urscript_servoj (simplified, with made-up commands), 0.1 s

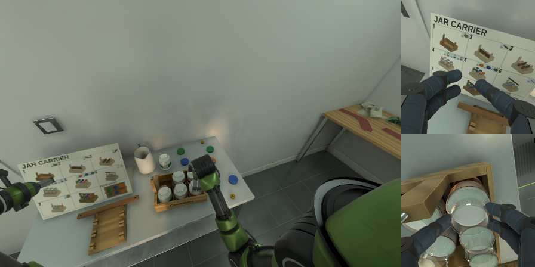R joints -11 4 126 -11 -91 -155, 498 -141 129, 2 13 -99, -97 26 2, 41, tips 0 -28 144, 12 30 146, -12 30 146. L joints 37 20 130 58 -106 89, 562 418 330, 74 20 -64, 26 -97 0, 18, tips 0 18 145, 12 -17 147, -12 -17 147. Torso joints 634. Base. Head -20 41. Camera 113 -28 808, 71 -26 -66, -34 -94 0
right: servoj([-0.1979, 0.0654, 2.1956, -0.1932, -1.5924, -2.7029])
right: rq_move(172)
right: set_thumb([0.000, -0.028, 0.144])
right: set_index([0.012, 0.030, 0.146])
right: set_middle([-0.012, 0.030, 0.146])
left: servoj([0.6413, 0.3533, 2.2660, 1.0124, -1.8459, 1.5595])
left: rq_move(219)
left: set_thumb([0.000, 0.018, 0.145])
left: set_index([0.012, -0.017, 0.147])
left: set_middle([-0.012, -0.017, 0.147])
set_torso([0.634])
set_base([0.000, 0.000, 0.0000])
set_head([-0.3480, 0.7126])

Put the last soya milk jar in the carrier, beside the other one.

right: servoj([-0.1977, 0.0517, 2.1856, -0.1931, -1.5676, -2.6977])
right: rq_move(199)
right: set_thumb([0.000, -0.025, 0.143])
right: set_index([0.012, 0.027, 0.145])
right: set_middle([-0.012, 0.027, 0.145])
set_base([0.000, 0.000, -0.0002])
